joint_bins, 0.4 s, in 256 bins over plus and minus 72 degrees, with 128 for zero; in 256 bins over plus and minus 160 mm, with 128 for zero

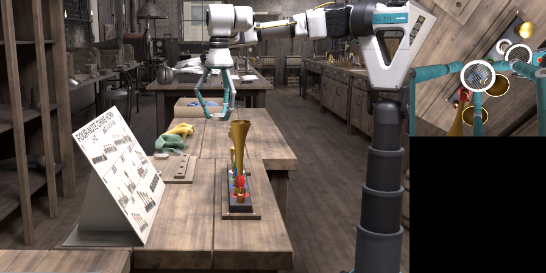R joints 75 58 -71 109 84 -98 -89, 554 -310 233, 1 0 -100, -76 65 0, 52, tips 0 -32 199, 28 16 199, -28 16 199. Torso joints 485. Base. Camera 1578 600 471, -71 -67 -22, -69 73 -1

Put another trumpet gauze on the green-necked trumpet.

123 126 127 139 125 131 127 54 128 128 128 128 128 128 128 128 128 128 128 128 128
